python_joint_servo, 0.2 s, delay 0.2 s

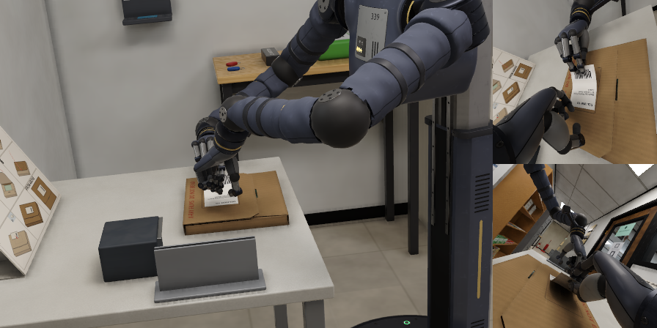R joints 12 52 -38 92 -29 51 72, 443 -156 66, 18 75 -64, 19 61 77, 0, tips 14 43 123, 22 53 125, 5 53 124, -10 42 56, -22 42 51. L joints 70 24 -93 100 61 -53 17, 464 -35 56, -5 11 -99, -43 90 12, 13, tips 17 -27 106, 17 -67 107, 6 -43 74, -10 -40 66, -22 -39 59. Torso joints 697. Camera 812 1284 616, -27 -90 -34, -94 32 -9
right.servo_j([0.212, 0.909, -0.663, 1.598, -0.510, 0.897, 1.256])
right.gripper.move(0.000)
right.move_thumb(0.014, 0.043, 0.123)
right.move_index(0.022, 0.053, 0.125)
right.move_middle(0.005, 0.053, 0.124)
right.move_ring(-0.010, 0.042, 0.056)
right.move_little(-0.022, 0.042, 0.051)
left.servo_j([1.218, 0.416, -1.621, 1.746, 1.066, -0.932, 0.290])
left.gripper.move(0.013)
left.move_thumb(0.017, -0.027, 0.106)
left.move_index(0.017, -0.067, 0.107)
left.move_middle(0.006, -0.043, 0.074)
left.move_ring(-0.010, -0.040, 0.066)
left.move_little(-0.022, -0.039, 0.059)
torso.move(0.697)

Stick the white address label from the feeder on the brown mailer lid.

right.servo_j([0.203, 0.888, -0.666, 1.545, -0.509, 0.931, 1.218])
right.move_thumb(0.015, 0.060, 0.116)
right.move_index(0.020, 0.039, 0.119)
right.move_middle(0.005, 0.042, 0.118)
right.move_ring(-0.010, 0.043, 0.056)
right.move_little(-0.022, 0.042, 0.050)
left.servo_j([1.199, 0.348, -1.640, 1.669, 1.109, -0.897, 0.172])
left.move_index(0.017, -0.067, 0.108)
